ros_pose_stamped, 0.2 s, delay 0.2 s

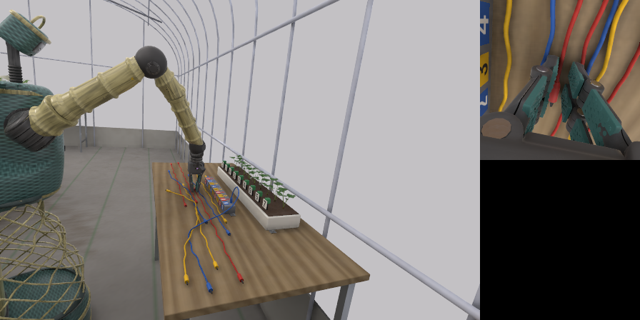R 717 -379 21, 0 1 -100, -91 42 0, 16. Base. Camera -38 -1442 498, 70 68 -23, 71 -69 10
pose: {position: {x: 0.7172, y: -0.3795, z: 0.0209}, orientation: {x: -0.540, y: 0.841, z: 0.003, w: 0.002}}
gripper: {position: 0.0161}
base: {forward: 0.0000, left: 0.0000, turn_left: 0.000}

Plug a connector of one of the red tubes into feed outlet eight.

pose: {position: {x: 0.7184, y: -0.3802, z: 0.0145}, orientation: {x: -0.540, y: 0.841, z: 0.003, w: 0.000}}
gripper: {position: 0.0162}
base: {forward: -0.0002, left: 0.0000, turn_left: 0.000}
